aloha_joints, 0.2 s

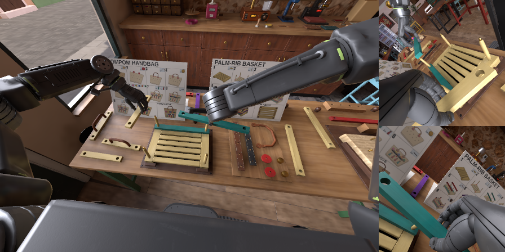R joints 123 19 -124 126 67 -70 121, 450 -46 183, 1 -1 -100, 98 -18 1, 22, tips 12 22 104, 18 56 105, 3 56 105, -10 55 102, -24 52 91. L joints 97 59 -107 83 133 -73 -86, 502 276 152, 0 0 -100, 18 98 0, 22, tips 12 -22 105, 18 -56 106, 4 -56 105, -10 -56 103, -24 -52 92. Torso joints 707. Base. Camera 128 9 568, 59 6 -80, 10 -99 0
[1.692, 1.022, -1.867, 1.454, 2.317, -1.279, -1.496, 0.27, 0.012, -0.022, 0.105, 0.018, -0.056, 0.106, 0.004, -0.056, 0.105, -0.010, -0.056, 0.103, -0.024, -0.052, 0.092, 2.154, 0.334, -2.165, 2.194, 1.175, -1.227, 2.104, 0.27, 0.012, 0.022, 0.104, 0.018, 0.056, 0.105, 0.003, 0.056, 0.105, -0.010, 0.055, 0.102, -0.024, 0.052, 0.091, 0.707, 0.000, 0.000, 0.000]

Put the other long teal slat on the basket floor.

[1.692, 1.022, -1.867, 1.454, 2.316, -1.278, -1.495, 0.08, 0.012, -0.034, 0.101, 0.018, -0.048, 0.104, 0.003, -0.052, 0.103, -0.011, -0.054, 0.102, -0.023, -0.052, 0.092, 2.114, 0.212, -2.116, 2.135, 1.171, -1.203, 2.094, 0.09, 0.012, 0.034, 0.101, 0.017, 0.049, 0.103, 0.003, 0.053, 0.104, -0.010, 0.054, 0.102, -0.023, 0.053, 0.092, 0.707, 0.000, 0.000, 0.000]
